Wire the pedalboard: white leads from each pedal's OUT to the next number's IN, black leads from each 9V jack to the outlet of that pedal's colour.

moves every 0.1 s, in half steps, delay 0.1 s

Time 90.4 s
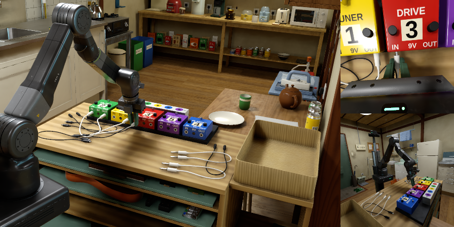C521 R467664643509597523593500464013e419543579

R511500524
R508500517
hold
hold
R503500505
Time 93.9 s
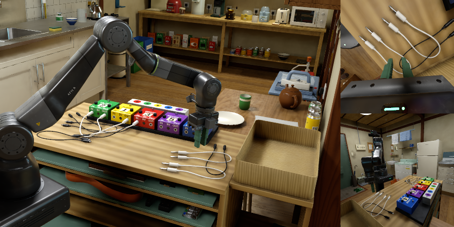C521 R536651567497600503574500567022e459549546

R535552460497478495500
R518544478497486495500
R508528488497492496500
R501512496
hold
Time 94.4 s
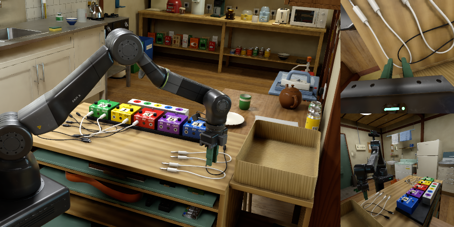C521 R545662557500600500561500579022e466556544

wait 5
R496498499
hold
hold
hold
R498506502
R499518504
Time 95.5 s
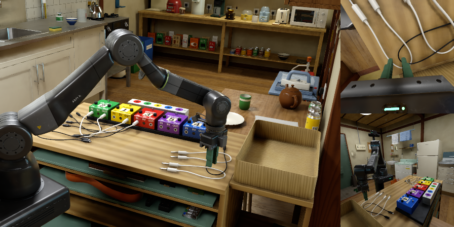C521 R545663557500600500561500579022e467557544

R501534504502500500500
R500542502
R500534500
R498522500
R498508500
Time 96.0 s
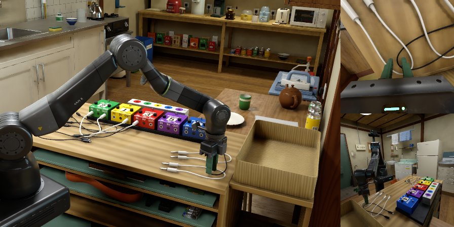C521 R546672558500600500561500579022e469561545

hold
hold
R498498498500500500478
hold
hold
hold
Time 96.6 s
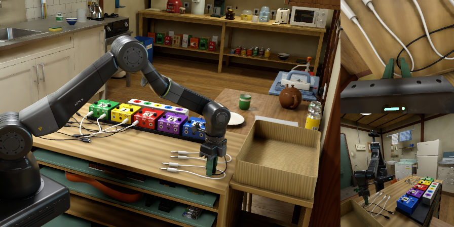C521 R546673558500600501561500579005e470562545

hold
hold
hold
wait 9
R498492500
R498482500
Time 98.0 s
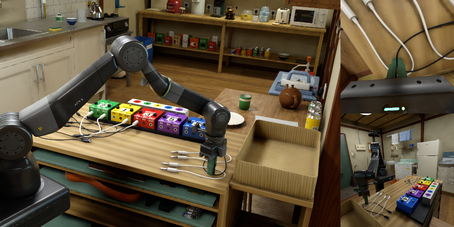C521 R546673558500600500561500579003e470562545

R496466499
R496450499
R498430498
R498414498
R497398496
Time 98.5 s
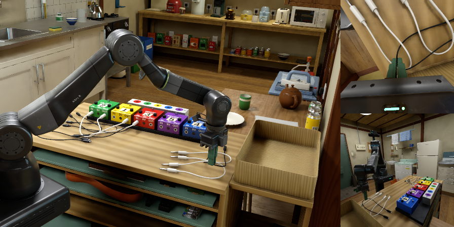C521 R546660558500600501561499579003e467557544

R495390497
R496390499
R496394501
R496400503
R496406503
